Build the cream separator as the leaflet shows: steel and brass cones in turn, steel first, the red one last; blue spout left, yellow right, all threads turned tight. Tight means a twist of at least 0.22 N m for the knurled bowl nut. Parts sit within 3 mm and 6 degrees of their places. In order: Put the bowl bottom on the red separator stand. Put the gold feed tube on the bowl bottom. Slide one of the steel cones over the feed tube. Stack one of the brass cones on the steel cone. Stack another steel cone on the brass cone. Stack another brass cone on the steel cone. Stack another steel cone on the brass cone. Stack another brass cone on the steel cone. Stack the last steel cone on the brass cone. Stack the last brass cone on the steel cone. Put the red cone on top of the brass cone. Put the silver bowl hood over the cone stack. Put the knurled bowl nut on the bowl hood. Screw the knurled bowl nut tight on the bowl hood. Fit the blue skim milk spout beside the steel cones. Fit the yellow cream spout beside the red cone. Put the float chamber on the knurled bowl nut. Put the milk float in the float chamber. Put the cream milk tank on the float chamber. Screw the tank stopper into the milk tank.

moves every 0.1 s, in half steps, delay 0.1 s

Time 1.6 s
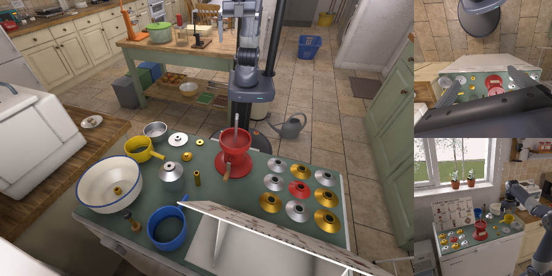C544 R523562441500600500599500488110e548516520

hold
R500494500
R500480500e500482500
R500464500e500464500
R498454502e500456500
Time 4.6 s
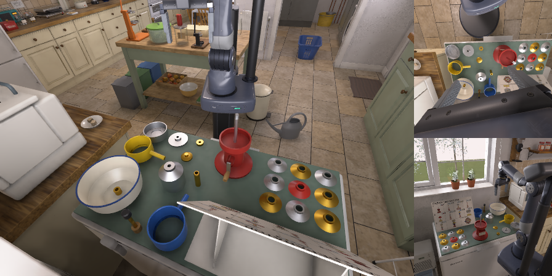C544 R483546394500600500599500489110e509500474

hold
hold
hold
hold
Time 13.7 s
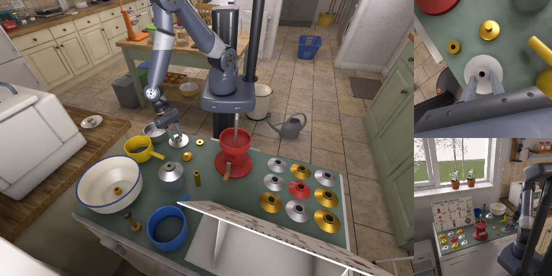C544 R456654405533590471434500425031e461524442

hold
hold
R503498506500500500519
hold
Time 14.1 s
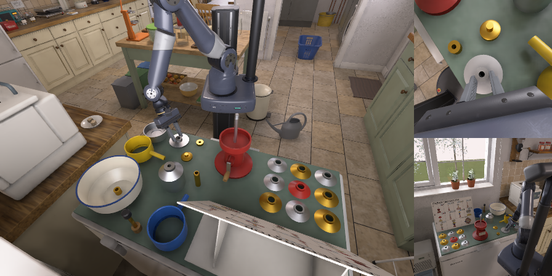C544 R456654405533590471434500425030e462524442

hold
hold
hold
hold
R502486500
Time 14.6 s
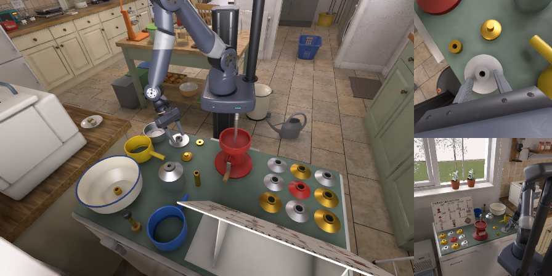C544 R456654406533590471434500425049e462523442

R502474500
R500462500
R500456500
R498462498
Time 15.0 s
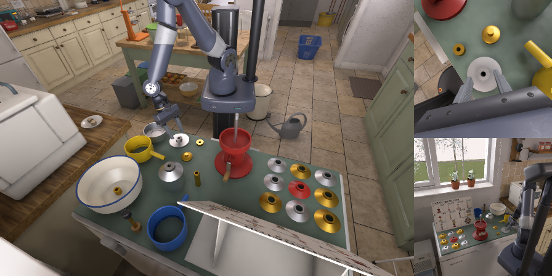C544 R456649405533590471434500425049e465520444

R500472498
R500484498
hold
hold
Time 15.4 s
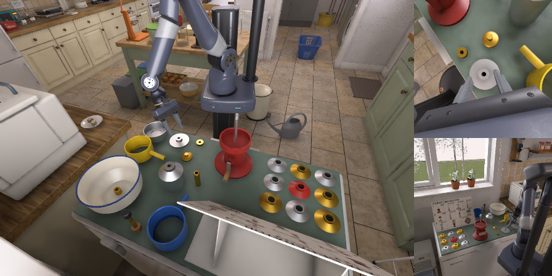C544 R456643405533590471434500425049e469516447

hold
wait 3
R504516497
R509532494500500500493
R509540494
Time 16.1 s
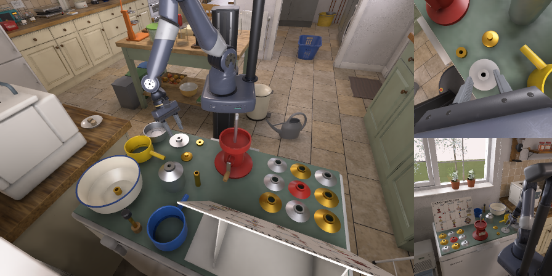C544 R456645404533590471434500425049e468517446

R506540497500500500491
R504534499
R502524502
R500512500
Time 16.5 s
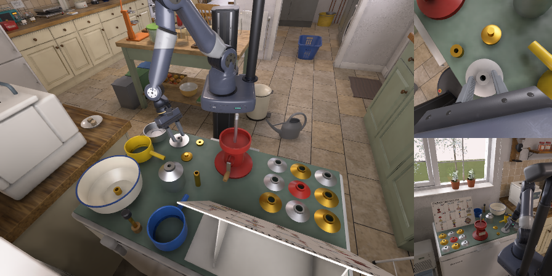C544 R458653404533590471434500425039e463523442

hold
hold
R500498502500500500460
hold
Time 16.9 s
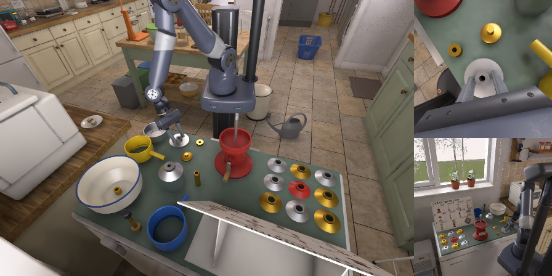C544 R457654404533590471434500425039e462524441

hold
hold
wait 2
R502480500
R504456497
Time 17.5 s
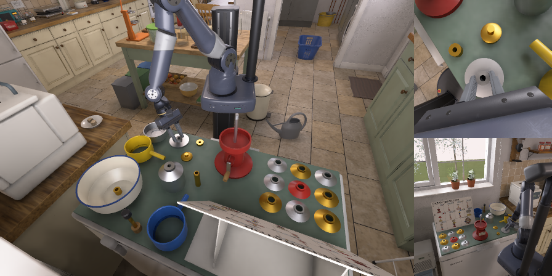C544 R458654404533590471434500425030e462524441

R513432494
R524414488
R533406482
R543408477
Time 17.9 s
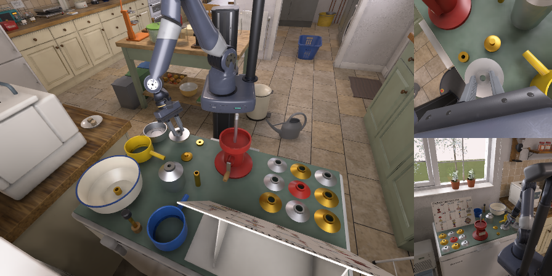C544 R460641402533590471434500425030e472515447

R548410474
R550412471
R552414471
R554416471
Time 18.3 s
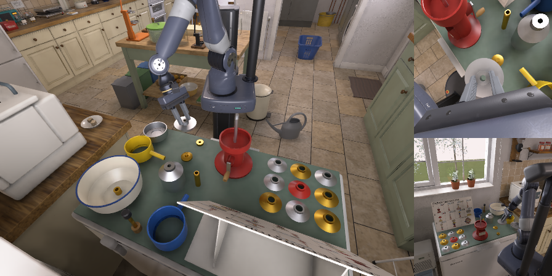C544 R471621397533590471434500425030e489506455

R555416468
R555418466
R557422466
R561424463
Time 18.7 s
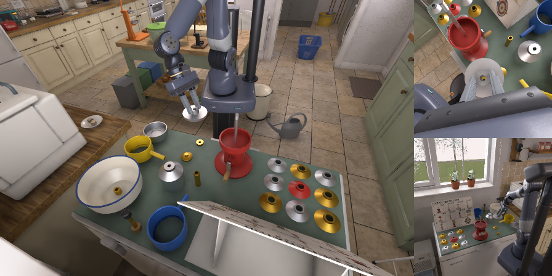C544 R483603390533590471434500425030e501502464

R567432462
R574442459
R581462454
R583478451
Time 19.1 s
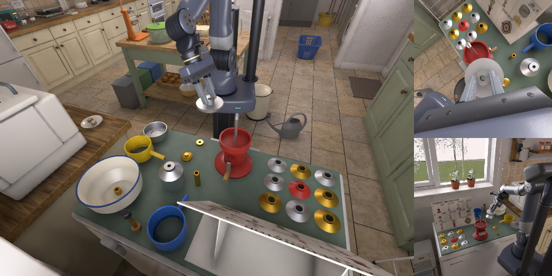C544 R498589382533590471434500425030e507501470

R577492454
R567502462
R541512477
R519518491
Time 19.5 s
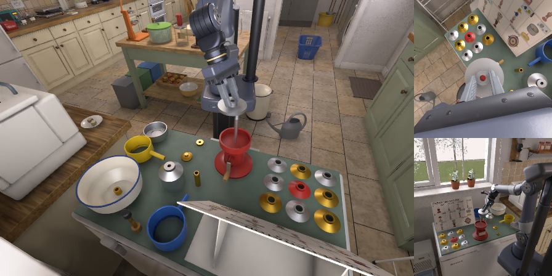C544 R516587373533590471434500425030e508501466

R506514497
hold
hold
hold
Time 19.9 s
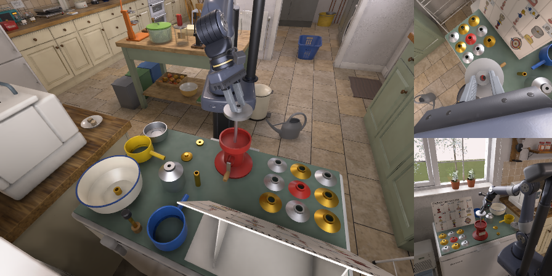C544 R518589371533590471434500425030e508501464

hold
hold
R496496503
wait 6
R500506502
R500514502
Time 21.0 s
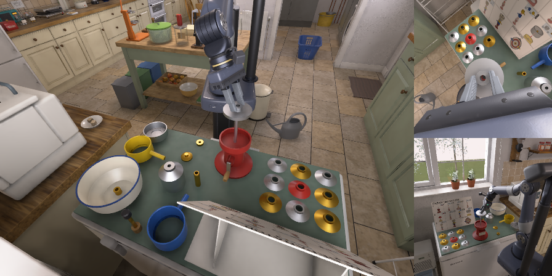C544 R518589371533590471434500425030e508501464

R500516502
R498518502
R499532504
R498546502
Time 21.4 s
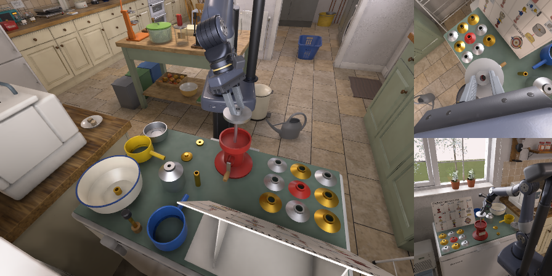C544 R518593371533590471434500425030e508502462

R500558502
R501566504
R501568504
R499568504
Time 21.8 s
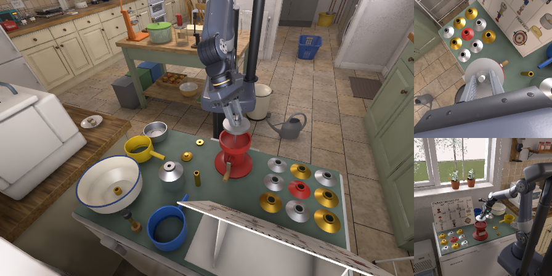C544 R518606371533590471434500425030e507503456

R499562504
R501552504
R501538504
R501524504
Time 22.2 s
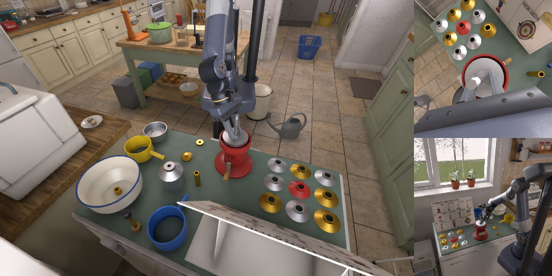C544 R518620371533590471434500425030e506506446

hold
R501500504
hold
hold
R501500504500500502517
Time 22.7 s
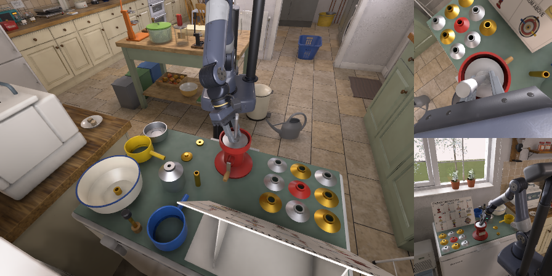C544 R518623371533590471434500425030e505507443

hold
hold
hold
hold
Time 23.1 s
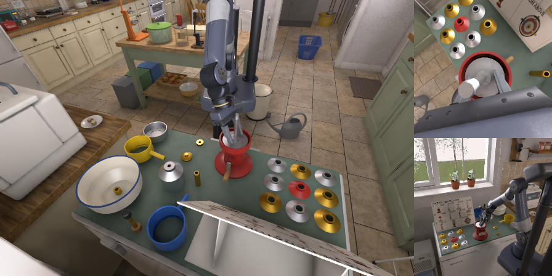C544 R518623371532590471434500425047e506507444

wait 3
R498480502
R498456500
R500432500
R500416500
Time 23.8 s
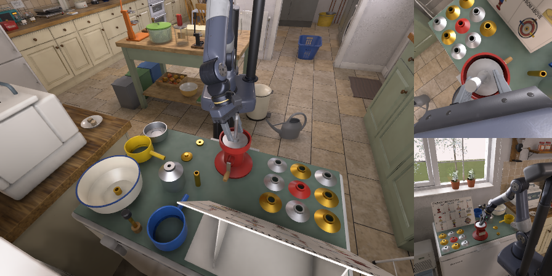C544 R518619371532590471434500425047e506506447

R500408502
R498408500
R498426498
R493450497
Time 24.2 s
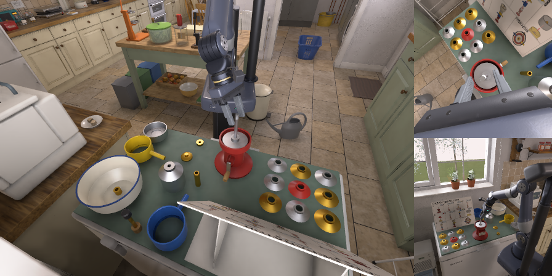C544 R518599371532590471434500425047e508502459

R475470486
R457488473500500498497
R443508463
R434524458
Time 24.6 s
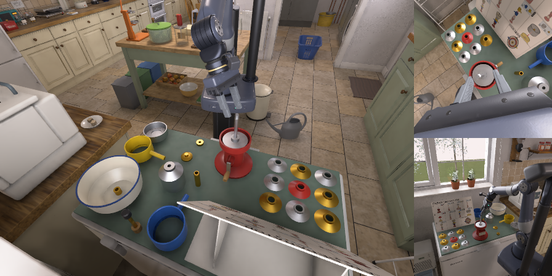C544 R515592369532590471434500425046e507502459

R436546458
R441566461
R443578465
R448582470500500502497
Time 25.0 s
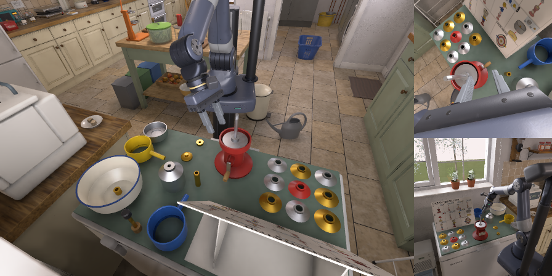C544 R500602358533590471434500425044e500507446

R453584472
R455586473498500500500
R457580475
R460572478
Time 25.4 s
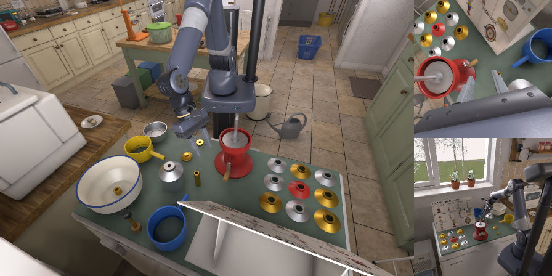C544 R489620351533590471434500425041e492516431

R471556483
R480538487500500500497
R489518496
hold
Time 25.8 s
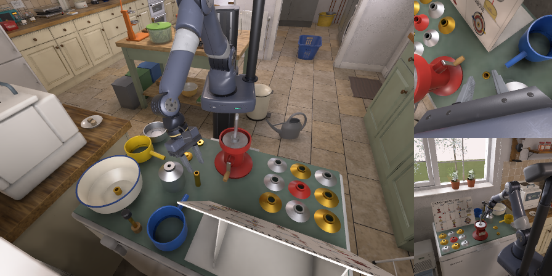C544 R483633347533590471434500425041e486524422

hold
hold
hold
hold
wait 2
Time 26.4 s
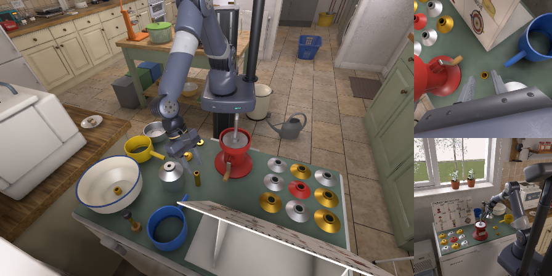C544 R482634347533590471434500425038e486525421

R502498502
hold
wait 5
R498514502
R498530500500500500495
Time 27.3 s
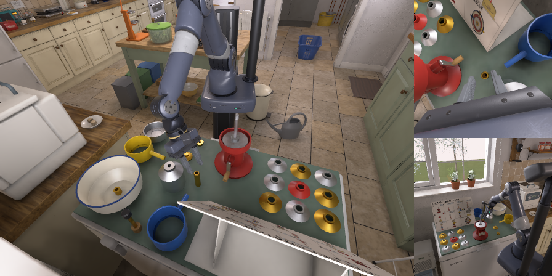C544 R482634347533590471434500425038e486525421

R498538500
R500538500500500500495
R500532502
R500522502
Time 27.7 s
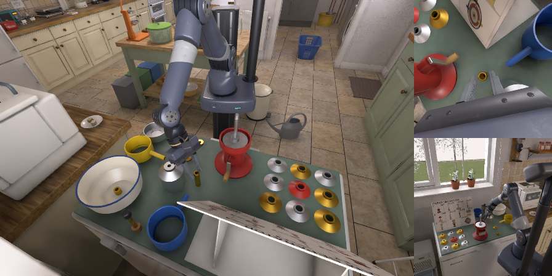C544 R482643346533590471434501425030e484529418

R500510502
R500502502
hold
R500498502500500500469
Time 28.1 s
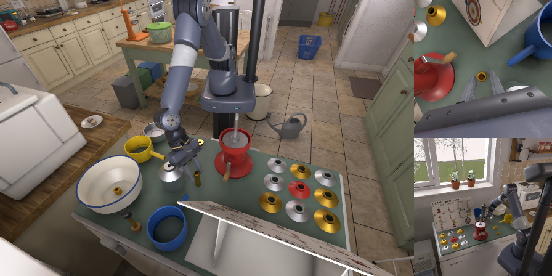C544 R482645346533590471434500425030e484530416

hold
hold
hold
hold
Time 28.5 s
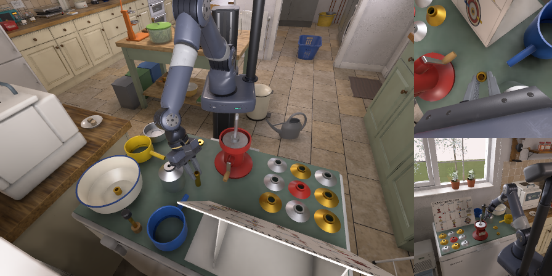C544 R482645346533590471434500425020e484530416

hold
R500480502
R500458502
R503434504
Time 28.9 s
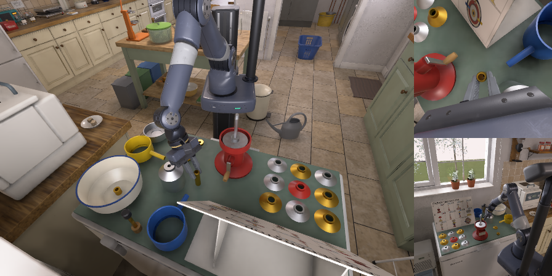C544 R482642346533590472434501425020e484530417

R507416507
R516406513
R523404518
R528404522
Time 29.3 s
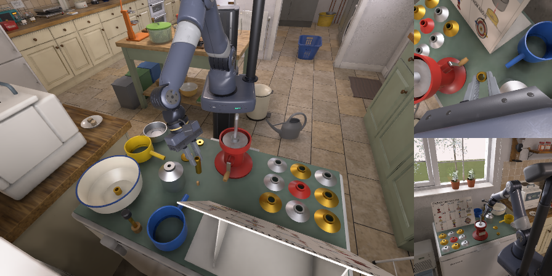C544 R484627348533590471434500425020e488521425

R532406523
R537408524
R537408526
R537412528
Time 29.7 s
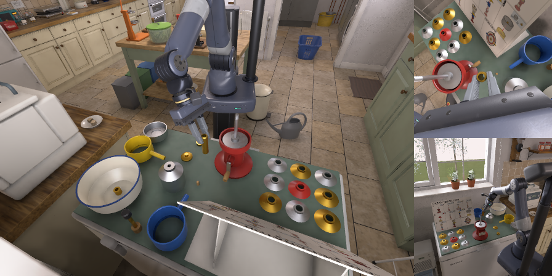C544 R492604353533590471434500425020e496511438

R542412529500500500500
R546414531
R548422534
R553436538
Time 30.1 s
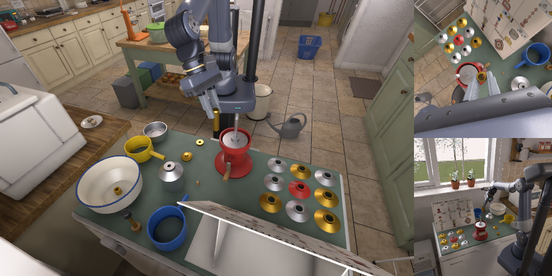C544 R501585360532590471434500425020e502504452

R560452541
R560476541
R553498538
R535512527
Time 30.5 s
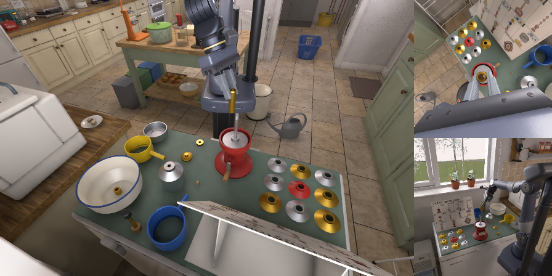C544 R514577369532590471434500425020e508501465

R516518513
R505512505
hold
hold
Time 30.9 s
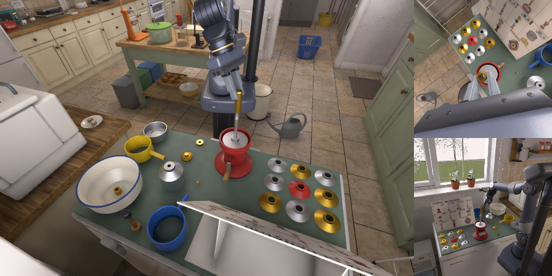C544 R518580372533590471434500425020e509501468

hold
hold
R498500500
R498500498
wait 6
R498508502
